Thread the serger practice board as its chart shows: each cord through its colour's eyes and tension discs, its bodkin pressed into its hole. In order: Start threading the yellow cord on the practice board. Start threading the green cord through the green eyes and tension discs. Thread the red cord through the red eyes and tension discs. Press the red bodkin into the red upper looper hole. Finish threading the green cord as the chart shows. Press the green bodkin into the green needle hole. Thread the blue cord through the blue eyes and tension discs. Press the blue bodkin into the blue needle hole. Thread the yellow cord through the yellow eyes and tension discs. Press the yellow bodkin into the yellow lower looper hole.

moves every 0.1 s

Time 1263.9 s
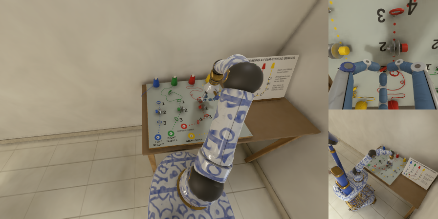C551 R574652388500600500412500547019t500483633i515509633m485509633e555555317 E493551

R492507504500517501500
R493518504500514500500
R495519503500510500500
R498511501500505500500
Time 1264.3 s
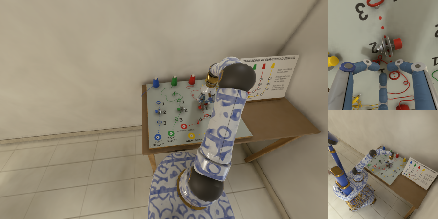C551 R571658389500600500422500563019t500483633i515509633m485509633e553558320 E493551

hold
hold
hold
hold
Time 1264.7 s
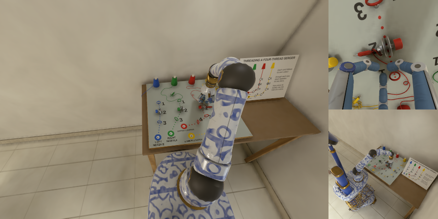C551 R571659389500600500423500563019t500483633i515509633m485509633e553558320 E493551

hold
hold
hold
hold
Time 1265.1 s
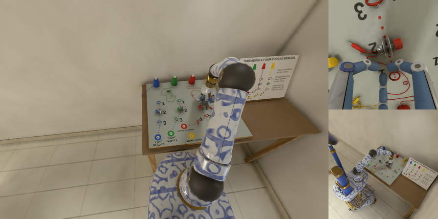C551 R571659389500600500422500563019t500483633i515509633m485509633e553558320 E493551

R507491491500495500500
R515483481500489500500
R519483476500486500500
R519491477500486500500
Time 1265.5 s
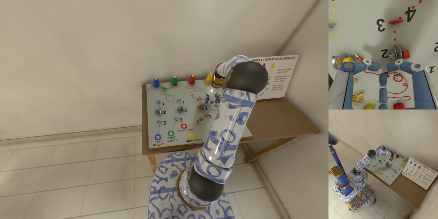C551 R577653382500600500413500550019t500483633i515509633m485509633e555553314 E493551

R515507482500489500500
R510520488499493500500
R505517494499496500500
hold
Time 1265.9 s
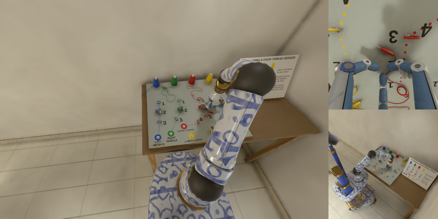C551 R581659377500600500409500541019t500483633i515509633m485509633e558553312 E493551

hold
hold
hold
hold
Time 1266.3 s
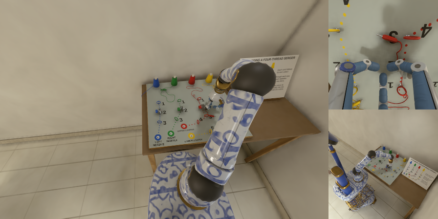C551 R581659377500600500409500541019t500483633i515509633m485509633e558553312 E493551

hold
R498502494500507500500
R497503489500515500500
R497502487500517500500
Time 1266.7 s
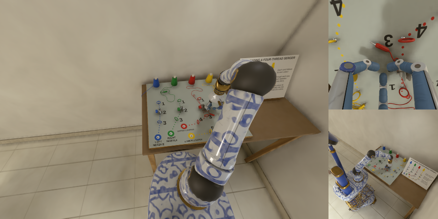C551 R580659374500600500416500554019t500483633i515509633m485509633e557551311 E493551

R498503487500517500500
R497503487500517500500
R497503487500517500500
R497503487499517500500
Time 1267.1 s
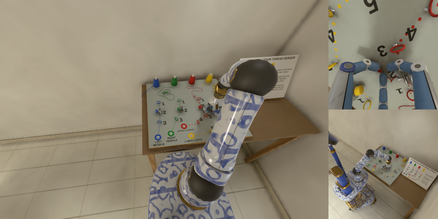C551 R579661368500600500432500574019t500483633i515509633m485509633e554549309 E493551

R498504488499516500500
R498506493500510500500
R499507497
R500505500
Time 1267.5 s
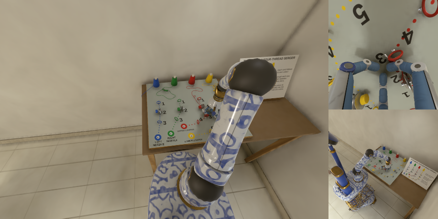C551 R578663366500600500442500581018t500483633i514508632m485509633e553548308 E493551

hold
hold
hold
Ri502501502
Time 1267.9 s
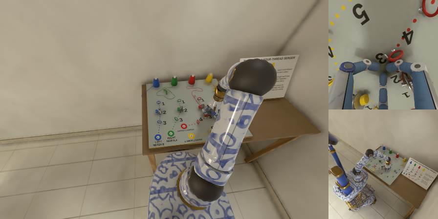C551 R578663366500600500442500581018t500483633i513508632m485509633e553548309 E493551

hold
hold
Ri503501502
R500501500
